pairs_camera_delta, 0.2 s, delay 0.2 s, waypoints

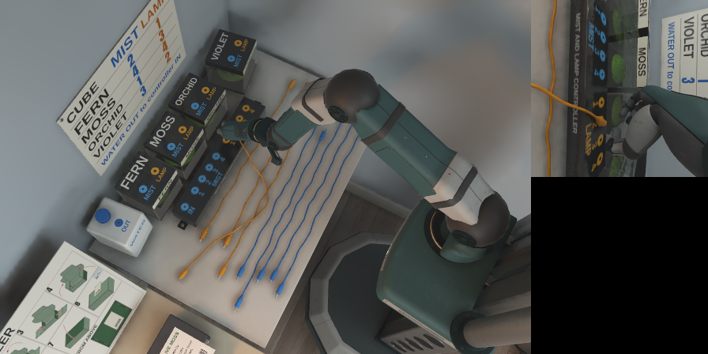R -85 -148 1432, -6 -31 95, -100 4 -5, 13, tips 17 27 106, 18 67 108, 6 43 75. Base. Camera 1361, 2 -37 -93

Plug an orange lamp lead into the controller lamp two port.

position x=-3 y=+0 z=+18 rotation rx=-0.1 ry=-0.1 rz=-0.1 grip=+1 thumb thumb_x=+0 thumb_y=+0 thumb_z=+0 index index_x=+0 index_y=+0 index_z=+0 middle middle_x=-1 middle_y=+1 middle_z=+0 | base forward=+0 left=+0 turn_left=+0.0
